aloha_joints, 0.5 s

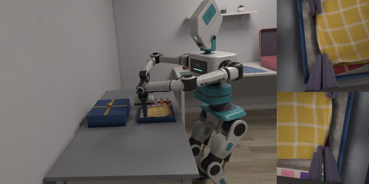R joints 99 45 -111 100 -84 67 -16, 482 -194 40, 5 13 -99, 93 -37 0, 4. L joints 85 4 -95 51 -69 73 -68, 534 -65 42, -15 -38 -91, -93 37 0, 2. Torso joints 311. Base. Camera 966 1265 648, -27 -92 -29, -95 31 -8
[1.481, 0.061, -1.651, 0.897, -1.197, 1.277, -1.190, 0.01, 1.726, 0.786, -1.934, 1.747, -1.466, 1.172, -0.274, 0.04, 0.311, 0.000, 0.000, 0.000]

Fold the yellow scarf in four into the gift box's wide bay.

[1.476, 0.054, -1.652, 0.882, -1.200, 1.275, -1.198, 0.00, 1.721, 0.786, -1.935, 1.741, -1.471, 1.167, -0.277, 0.05, 0.311, 0.000, 0.000, 0.000]
